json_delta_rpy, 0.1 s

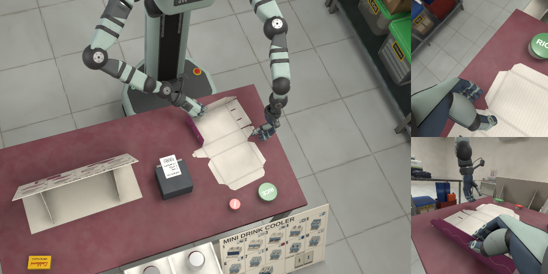R 447 -35 50, -13 66 -74, 95 29 9, 0, tips 13 31 105, 18 44 106, 3 43 106, -10 42 102. L 638 127 66, 11 -72 -68, -14 -69 71, 48, tips 13 -9 104, 18 -70 105, 4 -70 105, -11 -70 102. Base. Camera 1336 -567 1876, -37 24 -90, 35 93 11

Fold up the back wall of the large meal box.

{"right": {"thumb": {"thumb_x": 2.0, "thumb_y": 11.3, "thumb_z": -8.6}, "index": {"index_x": -0.5, "index_y": -6.7, "index_z": -5.0}, "middle": {"middle_x": 0.5, "middle_y": -3.6, "middle_z": -2.6}}}
